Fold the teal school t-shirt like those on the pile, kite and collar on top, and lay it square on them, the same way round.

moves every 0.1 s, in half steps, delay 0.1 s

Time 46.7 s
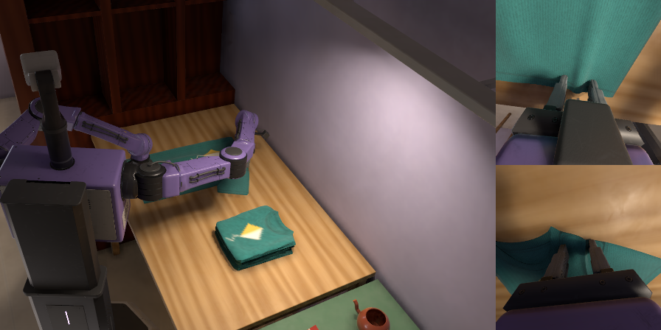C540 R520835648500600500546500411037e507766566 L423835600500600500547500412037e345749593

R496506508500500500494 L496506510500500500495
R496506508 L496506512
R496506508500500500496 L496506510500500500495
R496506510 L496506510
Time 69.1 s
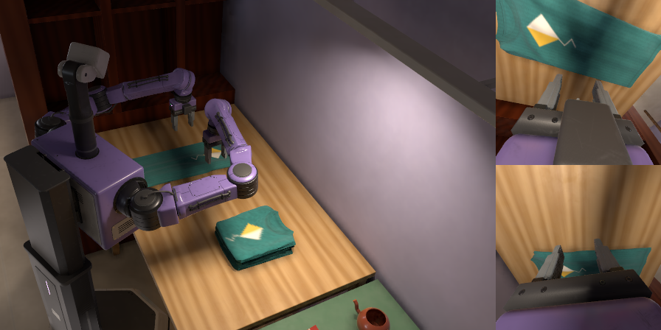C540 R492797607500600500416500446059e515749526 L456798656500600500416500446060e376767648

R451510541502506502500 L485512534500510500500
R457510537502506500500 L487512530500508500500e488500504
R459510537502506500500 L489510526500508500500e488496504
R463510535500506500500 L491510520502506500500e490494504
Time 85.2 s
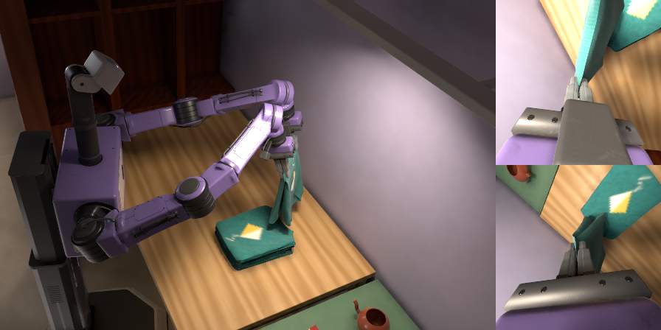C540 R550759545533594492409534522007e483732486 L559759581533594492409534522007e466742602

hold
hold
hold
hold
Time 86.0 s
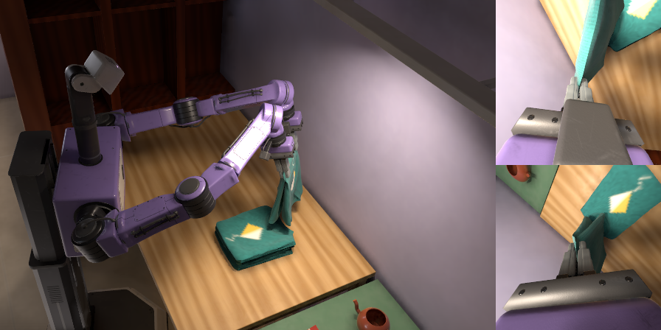C540 R550759545533594492409534522007e483732486 L559759581533594492409534522007e466742602

R502500498500498498500 L498500500500498500500
R504500496500496498500 L496500500500496498500
R508500494500492496500 L494500498500492498500
R510500494500490496500 L494500498500490496500
R512500494500486496500 L494500498500486496500
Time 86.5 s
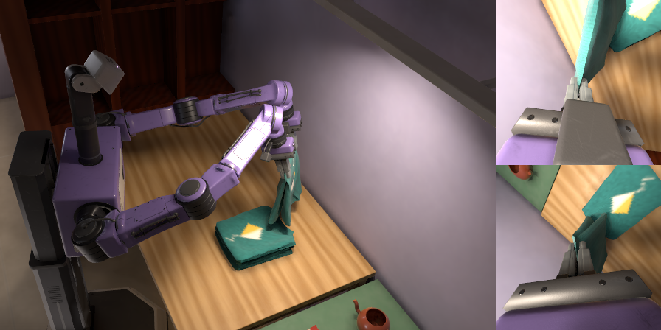C540 R551759544535593493408536519007e483732485 L559759581534594493408535519007e466743604

R514500492500484496500 L492500496498484496500
R518500490500480496500 L492500496498480496500
R520500491500478494500 L492500494498478496500
R524500491500474494500 L492500494500474494500
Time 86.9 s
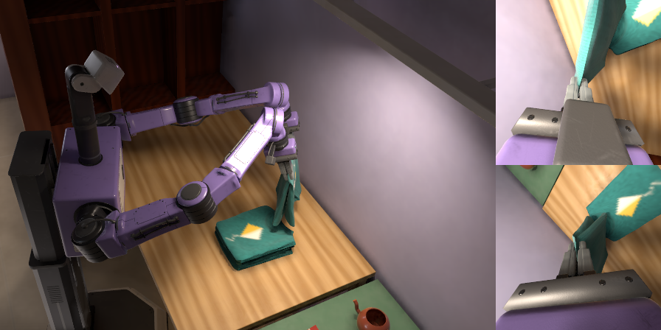C540 R554759543538593497408538508007e485733481 L557759580538593497408538507007e466745608

R526500491500472492500 L492500492500474494500
R528500493500470492500 L490500492500472492500e498510514
R530502493500472492500 L490502492500472492500
R530502495500472492500 L492502490500470494500
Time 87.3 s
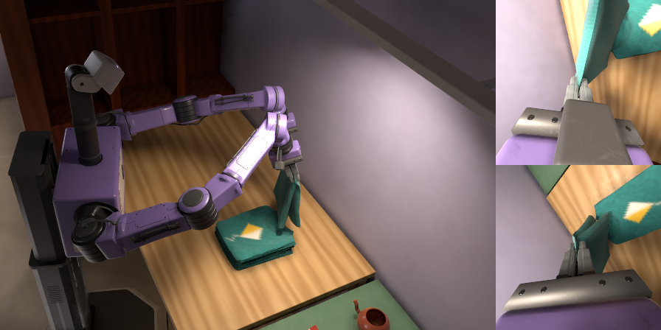C540 R558759542541591503409541494007e486734478 L556759579541591502409541494007e465746610

R530502495500472494500 L494504492502470494500
R528502495500472494500e508520490 L494502488502472494500
R526504495502474494500 L492502488502474494500
R522504499502476494500 L494502490500478494500
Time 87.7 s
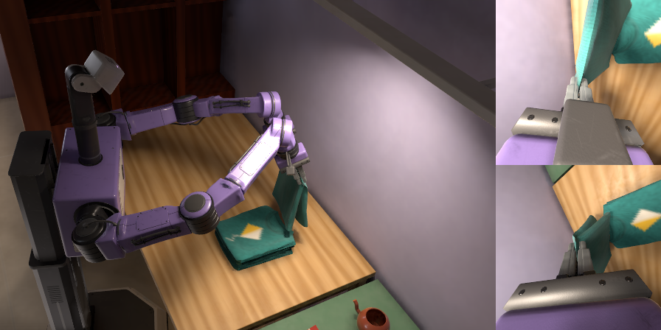C540 R563760541543590510413544479007e487736476 L555760577543589511413545479007e465746610

R520502499502480494500 L494502492500480496500
R518502498502482494500 L496502492500482496500
R514502498502484496500 L496502494502484496500
R512504498502486496500 L496504492502486496500
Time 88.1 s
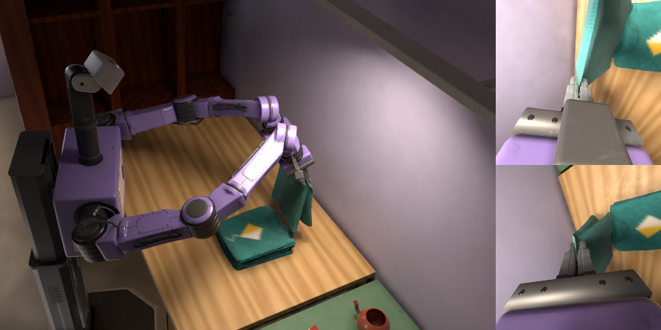C540 R567760541544588517418547469007e488739474 L554760575544588517418547468007e465745609

R512504498500488496500 L496506492502488498500e502506492
R512506500500488496500 L496506492500488498500
R510506500500488496500 L496506494500488498500
R508508500502490498500 L498508494500490498500
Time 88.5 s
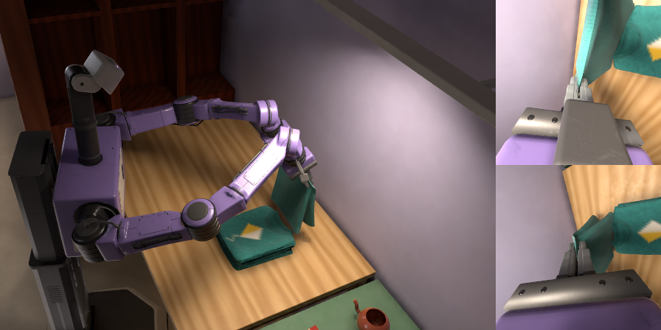C540 R569761541545587520421549464007e488740474 L554761574544587520420549464007e466745608

R508508498500490498500 L498508494500492498500
R506508498500492498500 L498508494500492498500
R506506500500494498500 L498506496
R502504500 L498504498
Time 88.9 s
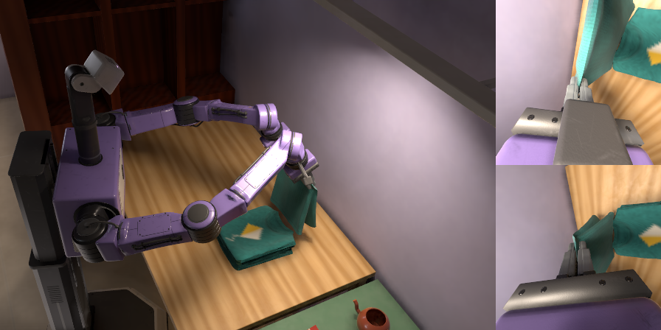C540 R571763540544587523423550460007e488742473 L553763573544587523423549460007e466745607

L498502500500498500500
hold
hold
R500500500500498500500
hold
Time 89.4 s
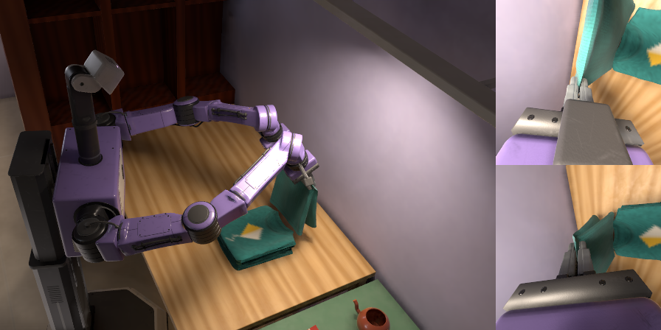C540 R571763540544587523424550459007e489742473 L553763573544587523423550459007e466745607

hold
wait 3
R500506500 L500508500
R498516500500500498500 L500516500500500498500
R498522500 L498522500
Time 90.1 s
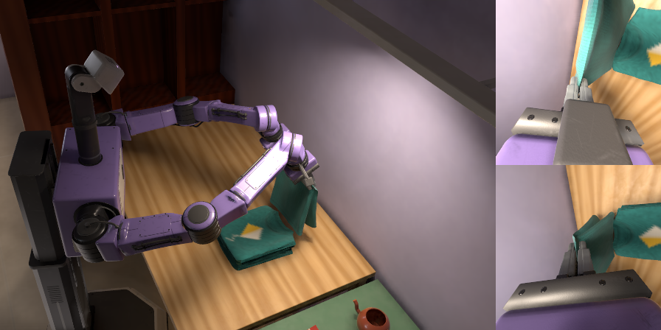C540 R571764540544587524424550459007e489742473 L553764573544587523423550459007e466746607

R498522498 L498520500502498498500
R500518500502500498500 L498518498502498498500
R498516498 L498516498
R496514498 L496514498500500498500
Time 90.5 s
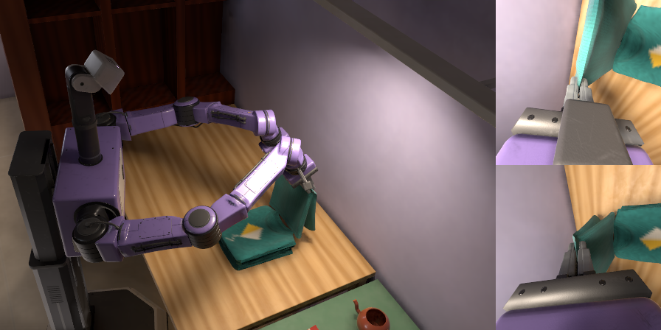C540 R571767540545586524424551460007e489744470 L553767573545586524424551459007e466747608

R492512496500498498500e502512482 L494512496500500498500
R488510496e503514480 L488510496
R486510494500500498500 L484510494502500498500
R482508492502500498500 L482508492e498512510
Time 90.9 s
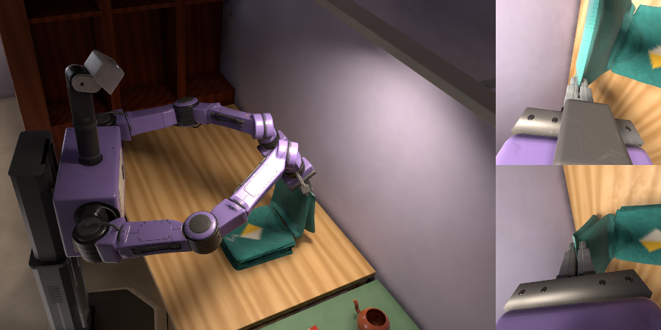C540 R569770540546585525425552459007e489746467 L552770572545586524425552459007e466748610

R480508489 L480508489500500498500
R480508489 L480506489500500498500
R480506489500500498500 L480506489
R478506489 L478506489
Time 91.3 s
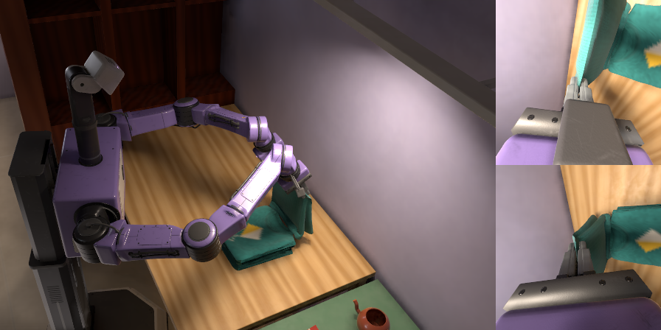C540 R566771538547585525425553460007e489747462 L549771571547585525425553460007e465750612

R476506487500500498500 L476506487500500498500
R474506485 L474506487
R472506485502500498500 L472508487502500498500
R472508485 L472508487502498498500e498502508
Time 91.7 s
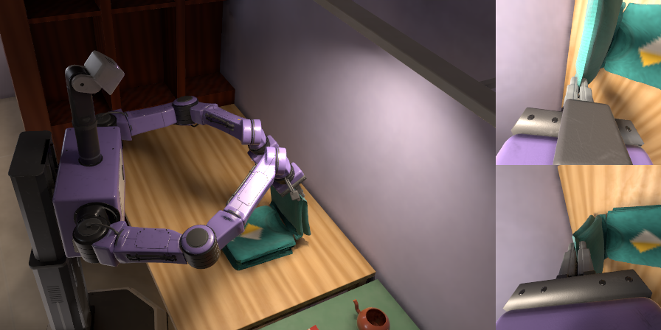C540 R562772536548584525426554461007e489748455 L544773568548584525426554460007e464750615

R470510487 L472508485e498508508
R472512485500498498500 L472510485e498506508
R472512485 L470512485500500498500
R472514485e493512470 L472514487
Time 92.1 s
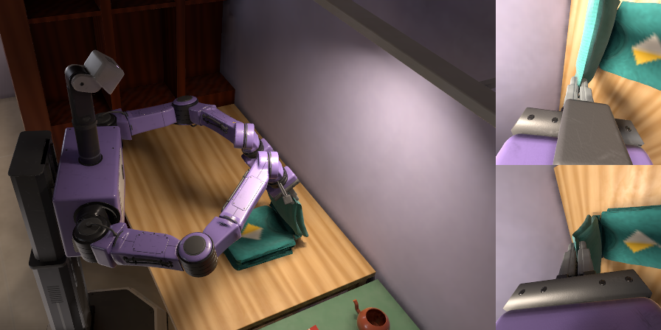C540 R557774533549583526426555461007e488748451 L540774566548584526426555460007e464751616

R472514487e493514472 L472514487
R474516487500500498500 L474516487
R476516487502500498500 L474516485502500498500
R476518487 L476518487
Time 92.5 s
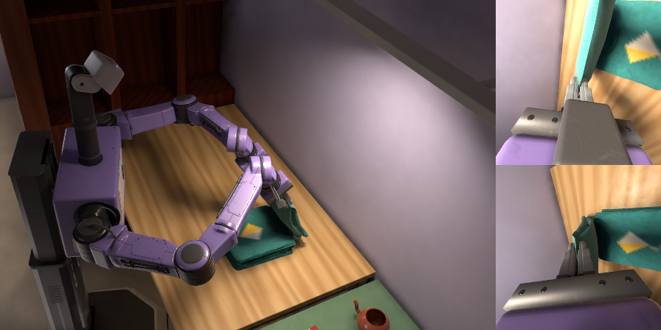C540 R553777531550583526427556461007e487750446 L535777564549583526427555461007e463751617

R476518487 L476518487
R476518489500500498500 L478518489500500498500
R478518489 L478518489
R478518489500500496500 L478520489500500498500e500512504
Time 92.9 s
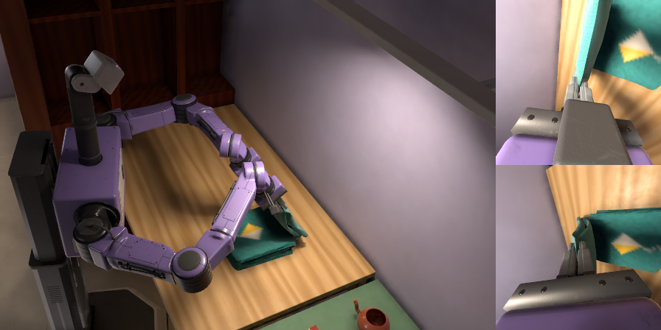C540 R549780529550582527427557461007e485751441 L532780562550582527427557461007e463751618

R480520489 L478522489502500498500
R480522489502498498500 L480522489
R480524491 L482522490502498498500
R482524492502500498500e491520478 L482522492
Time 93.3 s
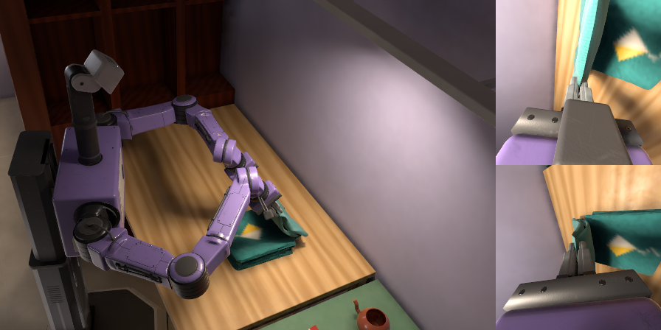C540 R545784527551581528428558462007e483753436 L528784560551581528428558462007e463753619

R482524492 L482524492500500496500
R484524492500500496500 L482524492
R484524492 L484524494502500496500
L488516496
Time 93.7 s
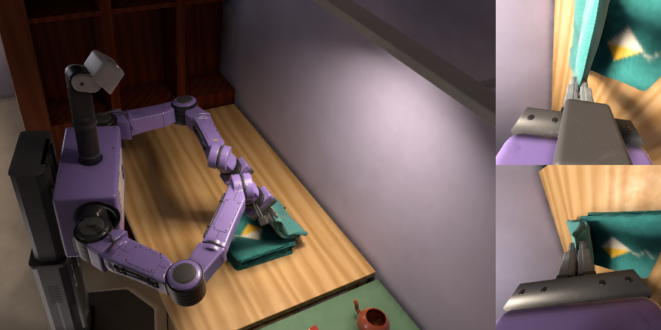C540 R543788526553580528429560462007e482755434 L525788558553580528429559462007e463753619

R494508498 L494508498
R498502500 L498502498500500500500
L500500500
hold
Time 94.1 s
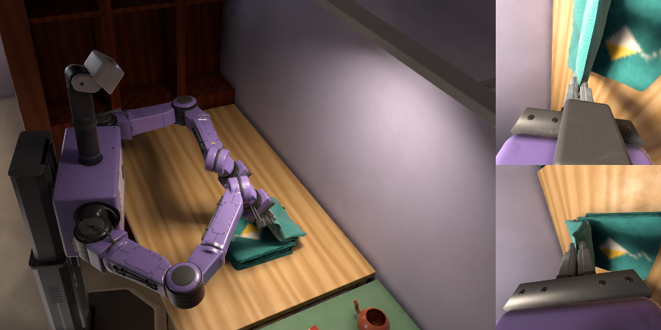C540 R542789525553580528429560462007e481756433 L524789558553580528430560462007e463754619

hold
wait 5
R492508496502500498500 L492510496
R484518492 L484520492500500498500
R476528487 L476528487e502510496
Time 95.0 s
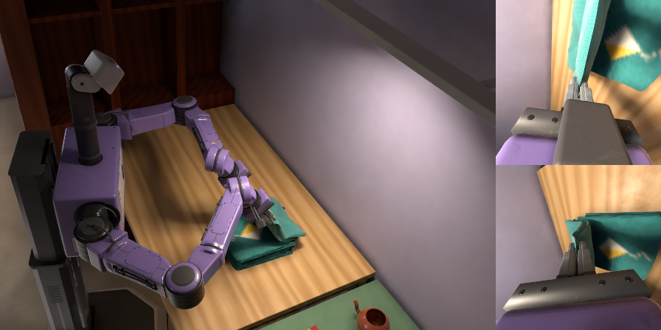C540 R541790525553580528430560462007e481756432 L524790558553580528429560462007e463754619

R476528487500500498500 L476526487502500496500e502512496
R476528487 L476526487e502516498
R478528489500500496500 L476528489e502510496
R478528487 L476528489e502508496
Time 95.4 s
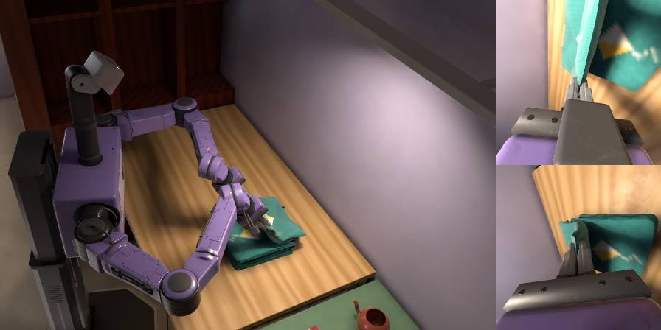C540 R537795523554579529430561463007e479758429 L520795556554579529430561463007e463756619

R476528489502500498500 L476528489500500498500
R478524487502498498500 L478526487
R476526489502498498500 L478526487502500496500
R478528487 L478526487
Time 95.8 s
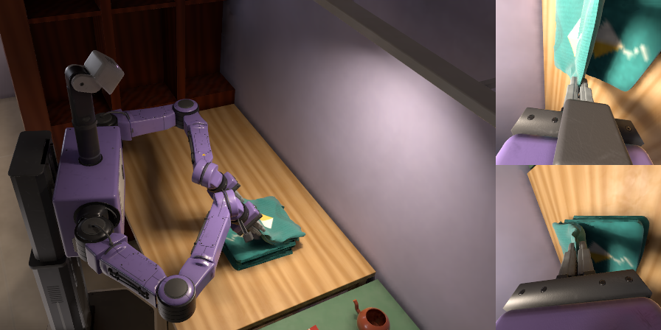C540 R533799521555578530431562463007e477760426 L516800554555578529431562463007e463757619

R476528489502500496500 L478526489
R478526489 L478526489500500498500
R478526489 L478526489502500498500e504512492
R478526489500500498500 L478526489502500496500
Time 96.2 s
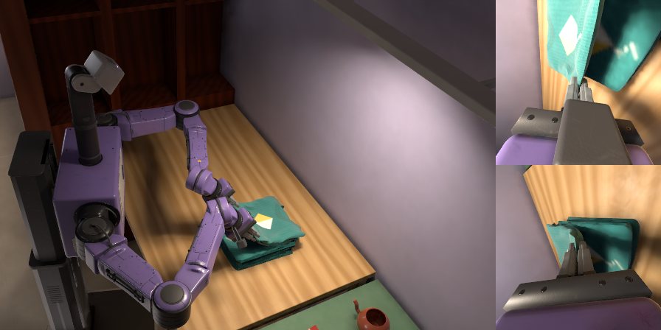C540 R529805519556577530432564464007e474762422 L512805551556577530432564464007e464758617

R480526489502500496500 L478526489
R480524491 L480524489
R482522492 L480524491500498498500
R482520492e488516490 L482520492
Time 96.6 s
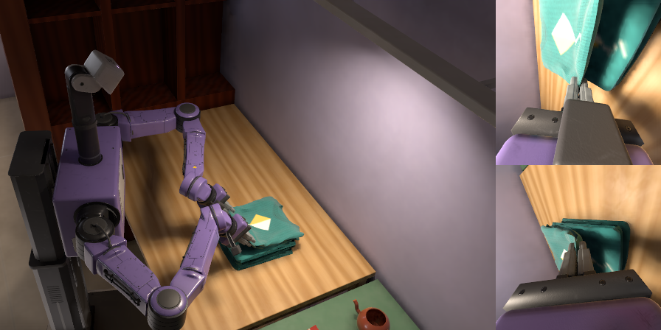C540 R526809517558576531433565464007e472764419 L508809549557576531433565464007e465760615

R484520492500500498500 L484520494502500498500
R486520492 L486518494502500498500
R486518494 L486518492
R486518494500500498500 L486518494500500498500e502512492
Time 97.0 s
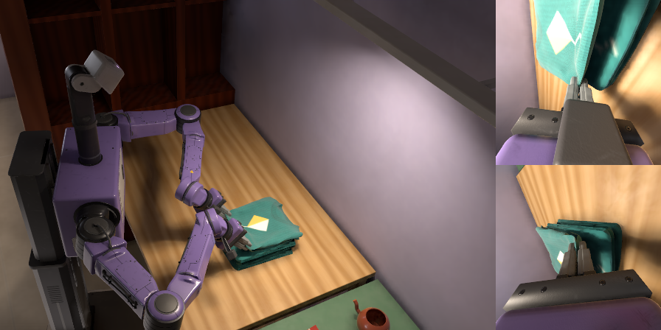C540 R524812516558575531434566465007e470766418 L506812548558575531434566465007e465760614

R488516494 L488516494e502512492
R488516494 L488516496500500498500e500512494
R490514494502500498500 L490514494
R490512496 L490514494
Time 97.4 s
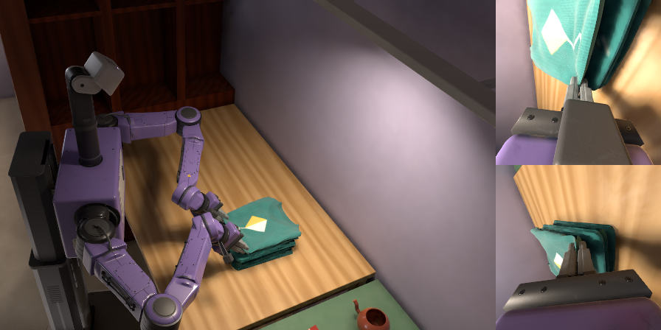C540 R521815515559575531434567465007e468767416 L504815547559575531434567465007e466762613

R490514496 L490514496
R494508498 L494508498
hold
hold
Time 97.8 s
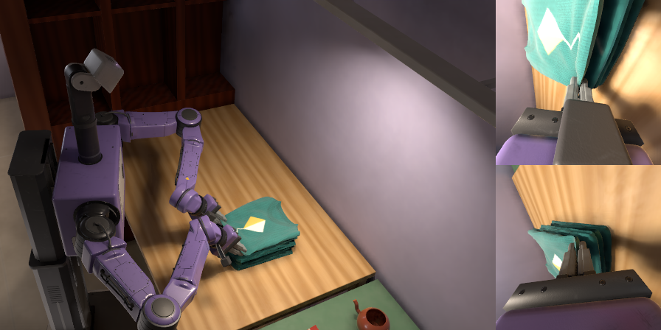C540 R520817514559574532434567465007e468767416 L503817547559575532434567465007e466762612

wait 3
R498500498 L498500500
R494500496 L496500498
R492502496 L494500496500502500500
R492502496498502500500 L494502496
R492502496 L494502496
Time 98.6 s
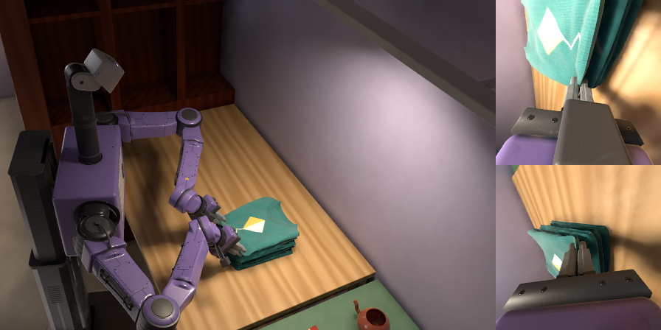C540 R519817514559574532435567465007e467767415 L502817546559575531434567465007e466762612

R490502496 L494502496500502500500
R490502494500502500500 L492502496
R490502494 L492502496500502500500
R494502496
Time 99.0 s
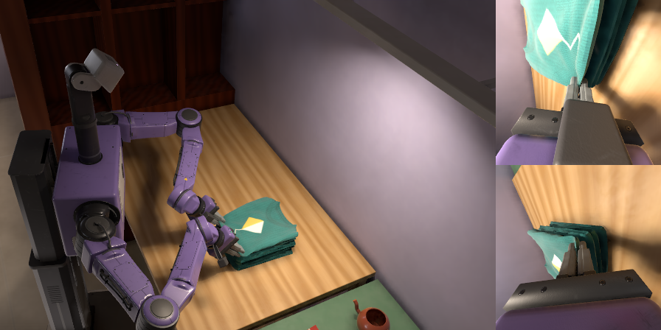C540 R518817513560574531434567466007e467767415 L501817546559575531434567466007e466762611

hold
L500500500
hold
hold
R498500498500500502515 L500498500500500500515
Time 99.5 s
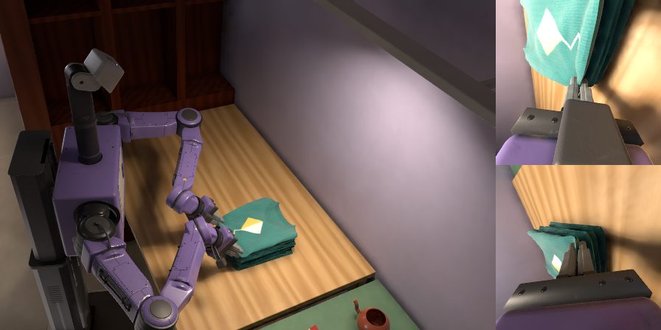C540 R518817512560574530434567466007e466767414 L501817545559574530434567466007e466762611

R498498498500500502518 L498496500500500500518
R496496498 L498494498
R496494500 L496494498
R494494498498500502500 L494496498498500502500
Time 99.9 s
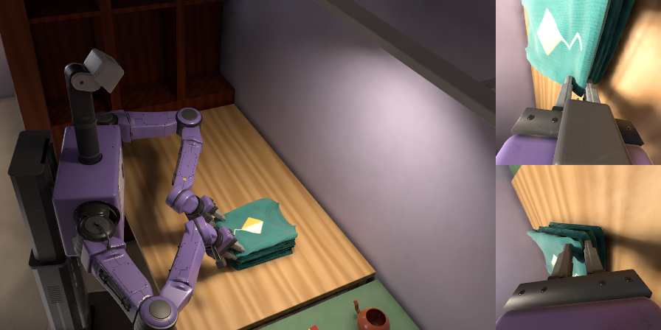C540 R517817512559575530434567466025e466767414 L500817545560574530434567466025e466762611

R494494498498500502503 L492496498498500504504
R492492496498500504500 L490494496498500506500
R488492494498500506500 L488492494498500506500
R482488492496500508500 L482488490496500508500
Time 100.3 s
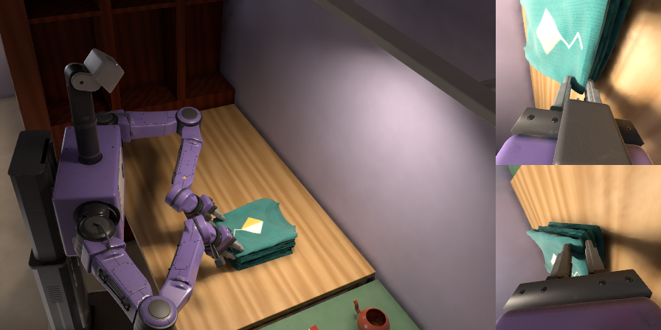C540 R516816511558576529432565466028e466766414 L499816544557576529432564465029e466760611

R478486489494500512503 L478486487494500510503e500498500
R476484487494500512500 L476484487494500512500
R478482489494500514500 L476484489494500514500
R480482489494500514500 L480480491494500514500
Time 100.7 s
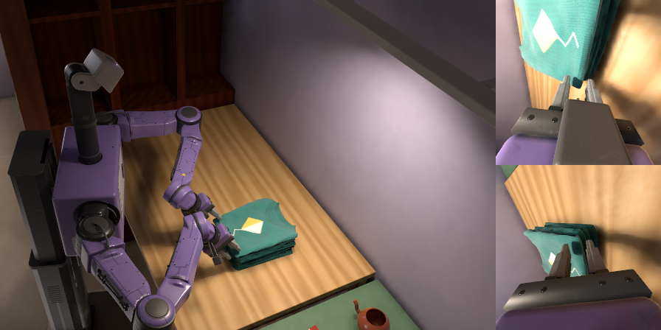C540 R512814510553580527429560464031e465764413 L496814543553580527429560463032e466760611

R486480492492500514508 L484478492494500514507
R492476494492500514500 L490474496494500514500
R496472496492500514508 L494472500494500514509
R498466496494500514500 L496468506492498514500
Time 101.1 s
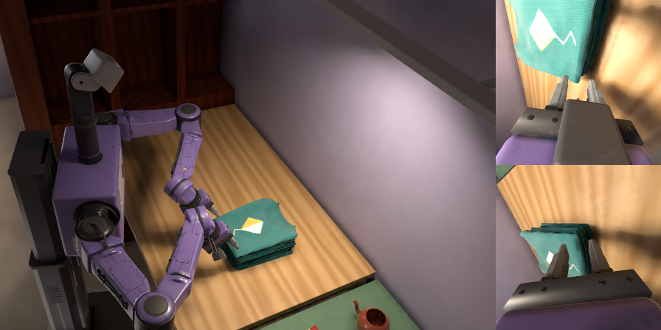C540 R510809508546586523424551461047e466760414 L493809541546586523423551461048e466757612

R502462494494498514509e508486504 L494464508492498514509e493488520
R504458492494498514500 L492458510492498514500e491484520
R504456490494498516509 L492456510494500514508e491482520
R506454490494500514500 L492456512494500514500e492478516
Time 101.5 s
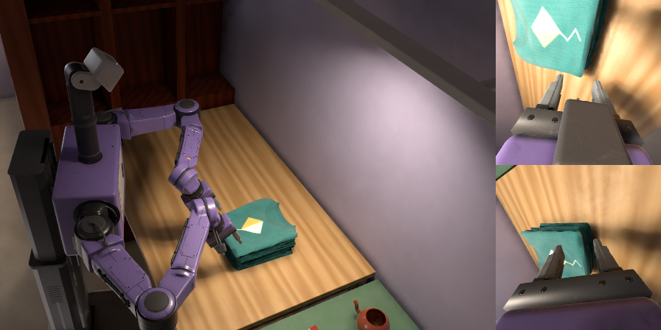C540 R510804507539590521421544459066e467758414 L492803543539590520420544458065e465755615

R506454490494500512506 L494454512494498512507e492478516
R506456490494500510500 L496454512496498512500
R508458492494500510506 L498458512496500510506
R512458492494500510500 L502458514496500510500
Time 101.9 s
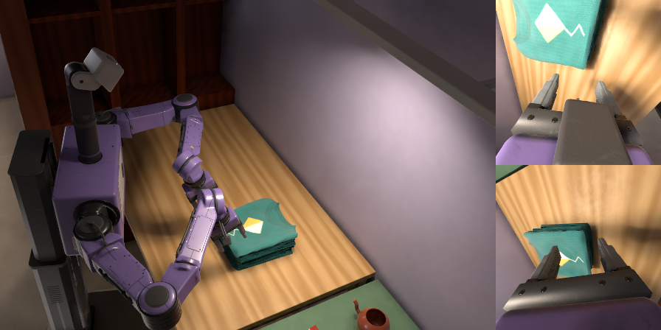C540 R511796505533593517418537457078e469755416 L491796545532593517418536456078e463751618

R516456494496500510506 L504458516496500508506
R520456497496500508500 L507458520496500508500
R522456499496500508506 L509456520496500508505e488482518
R524456499496500506500 L511456522496500508500e488486518
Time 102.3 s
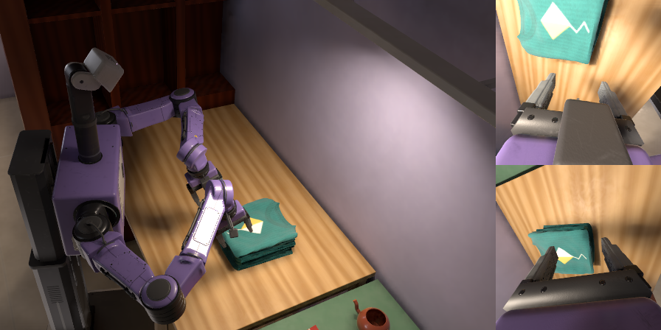C540 R514788504528595515416531456090e470751418 L492788547528595514416531456089e461747621

R528456499496500506505 L515456522498500506505e490486514
R530456501498500506500 L517456524498500506500e490484514
R528458501498500506500 L517458522498500506500
R520470501 L514470516
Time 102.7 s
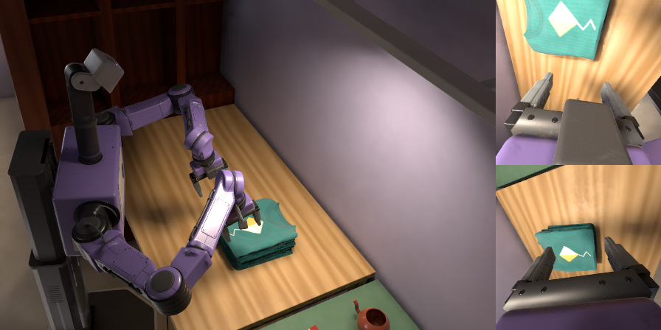C540 R520780504523596513415526455094e474746423 L494780552523596512414526455094e459743624

hold
L502496502
hold
hold
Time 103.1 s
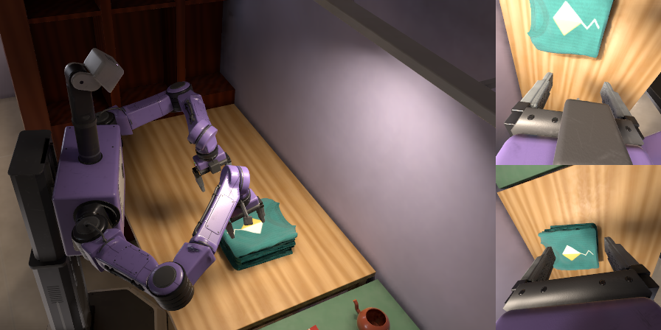C540 R521778504523597512414526455094e474745424 L495778553523597512414525455094e459742625

hold
hold
hold
L498500500
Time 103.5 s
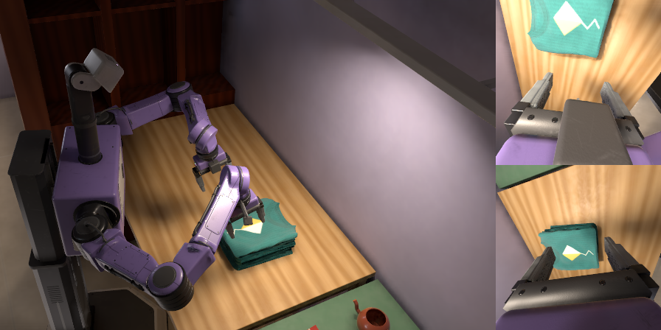C540 R521778504523597512414526455094e474745424 L495778553523597512414525455094e458742625

hold
hold
hold
